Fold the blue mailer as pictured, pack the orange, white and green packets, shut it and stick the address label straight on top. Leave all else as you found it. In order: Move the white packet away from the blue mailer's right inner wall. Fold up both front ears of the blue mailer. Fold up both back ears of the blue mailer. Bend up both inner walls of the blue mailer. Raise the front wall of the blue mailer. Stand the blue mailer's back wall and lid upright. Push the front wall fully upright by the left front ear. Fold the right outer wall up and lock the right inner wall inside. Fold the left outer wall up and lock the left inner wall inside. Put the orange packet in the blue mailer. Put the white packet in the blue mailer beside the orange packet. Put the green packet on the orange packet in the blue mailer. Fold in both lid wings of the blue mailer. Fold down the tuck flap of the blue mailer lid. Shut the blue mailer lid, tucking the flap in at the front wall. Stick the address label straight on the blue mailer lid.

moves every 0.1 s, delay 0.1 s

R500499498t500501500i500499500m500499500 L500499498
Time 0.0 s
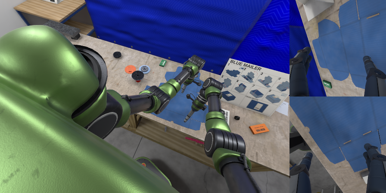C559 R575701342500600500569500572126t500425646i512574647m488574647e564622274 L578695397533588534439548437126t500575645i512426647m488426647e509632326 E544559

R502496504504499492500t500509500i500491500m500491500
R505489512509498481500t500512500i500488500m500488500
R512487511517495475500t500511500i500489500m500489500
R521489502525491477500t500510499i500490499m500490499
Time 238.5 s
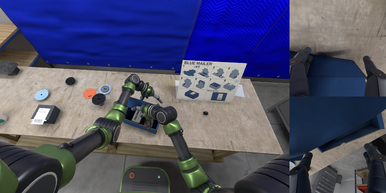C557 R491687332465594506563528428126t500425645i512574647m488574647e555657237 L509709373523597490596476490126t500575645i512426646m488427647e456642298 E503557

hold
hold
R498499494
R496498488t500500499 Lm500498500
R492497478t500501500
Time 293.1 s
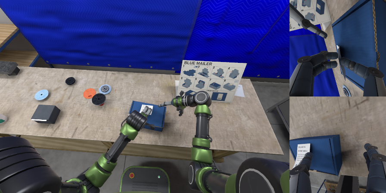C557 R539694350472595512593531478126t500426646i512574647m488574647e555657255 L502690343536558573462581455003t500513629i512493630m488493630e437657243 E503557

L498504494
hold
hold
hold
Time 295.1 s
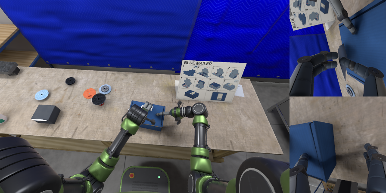C557 R537709341468594512593533482126t500417642i512574647m488574647e553657247 L503682348537558573462581455003t500513629i512493630m488493630e440657247 E503557

Rt500515506 L510484501
Rt500516507 L514492498
Rt500517507 L517500497
Rt500518507 L515508496
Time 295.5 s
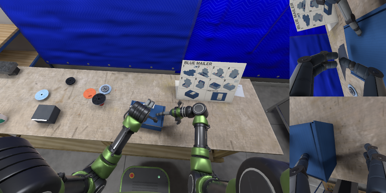C557 R537709342468594513592534482126t500419642i512574647m488574647e553657247 L507678348536558573462581455003t500513629i512493630m488493630e443657251 E503557

Rt500519508 L510513497
Rt500520508 L505512498
Rt500521508
Rt500522508
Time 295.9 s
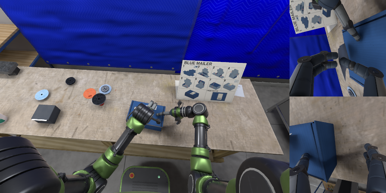C557 R537708342468594513592534482126t500420643i512574647m488574647e553657247 L510681348536558573462581455003t500513629i512493630m488493630e443657251 E503557

Rt500523508
Rt500523508
Rt500524508
Rt500524508
Rt500525508
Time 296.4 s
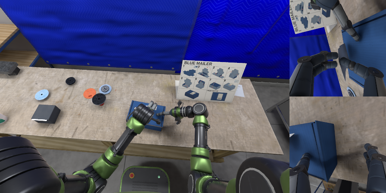C557 R537708342467594513592535482126t500422644i512574647m488574647e553657247 L510682348537558573462581455003t500513629i512493630m488493630e443657251 E503557

Rt500525508
Rt500526508 L501499501
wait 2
Rt500526508
Rt500526507
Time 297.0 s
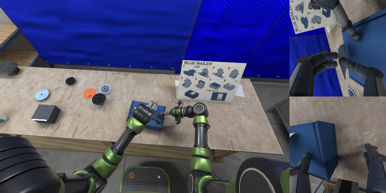C557 R537708342467593513592535482126t500423645i512574647m488574647e554657247 L510681348537558573462581455003t500513629i512493630m488493630e443657251 E503557

hold
Rt500526507
L500500500
L500501501
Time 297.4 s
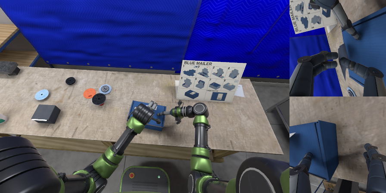C557 R537707342466593513592536482126t500426646i512574647m488574647e553657248 L510681348537558573462581455003t500513629i512493630m488493630e443657251 E503557

Rt500523507 L500502502
R501509498 L500505503
R501504498 L500507502
R500499498t500523506 L500510499
R500494498t500522506 L499512494
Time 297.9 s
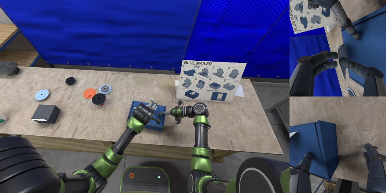C557 R537707342466593513592536482126t500426646i512574647m488574647e553657248 L510683349537558573462581455003t500513629i512493630m488493630e443657251 E503557

R500490499t500519505 L498515490
R502487503t500514504 L497517486
R503484511t500508502 L497517486
R502483522t500502500 L497517486
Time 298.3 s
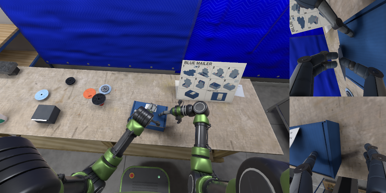C557 R538704341469594512593533482117t500440651i512574647m488574647e553657247 L509687346536558573462581455003t500513629i512493630m488493630e441657248 E503557

R498485530t500493498 L497515488
R490491528t500484495 L498510492t500501500
R485496521t500484495
Rt500488496
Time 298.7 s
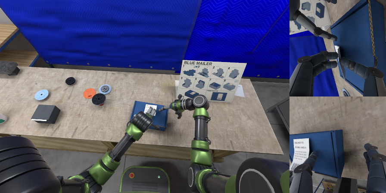C557 R537700349471595511593531482120t500437650i512574647m488574647e554657254 L508692343536558573462581455003t500513629i512493630m488493630e438657245 E503557

R492499503
hold
Lt500499500
hold
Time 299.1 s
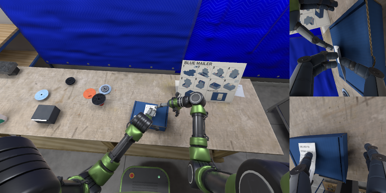C557 R534700352471595511593530482126t500425646i512574647m488574647e554656257 L508692342537558573462581455004t500514629i512493630m488493630e438657245 E503557

hold
hold
hold
R505501501500499500500 L503498499
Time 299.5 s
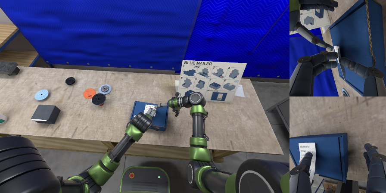C557 R534700352471595511593531482126t500425646i512574647m488574647e554656257 L508692342536558573462581455003t500513629i512493630m488493630e438657245 E503557

R510501503500498500500 L506497499
R511501503 L509497499501499500500
R507501502 L510498499
L510500498500498500500
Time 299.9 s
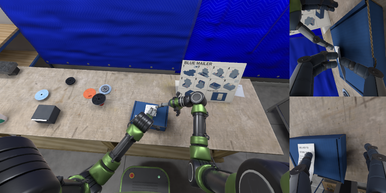C557 R537700353471595511594531483126t500425646i512574647m488574647e555656259 L510691342536557574462581455003t500513629i512493630m488493630e439657246 E503557

L509501498
L506501498
L504501499
hold
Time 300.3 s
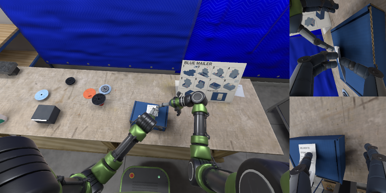C557 R537700353471595511594531483126t500425646i512574647m488574647e555656259 L513692342535558574463581454003t500513629i512493630m488493630e440657247 E503557

hold
hold
hold
hold
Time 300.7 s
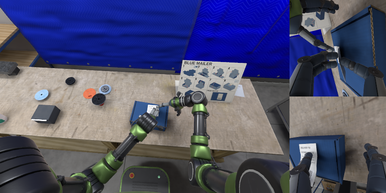C557 R537700353471595511594531483126t500425646i512574647m488574647e555656259 L513692342535558574463581454003t500513629i512493630m488493630e440657248 E503557

hold
L498499498
hold
hold
hold
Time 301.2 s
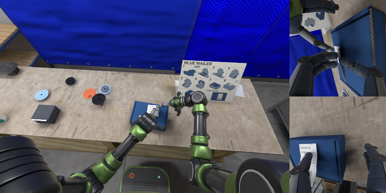C557 R537700353471595511594531483126t500425646i512574647m488574647e555656259 L513692342535558574463581454003t500513629i512493630m488493630e440657247 E503557

hold
R494500500 L499500498500502500500
R489502501 L499500498500503500500
R487504502 L498499498500504500500
R488506501 L498499498501504500500
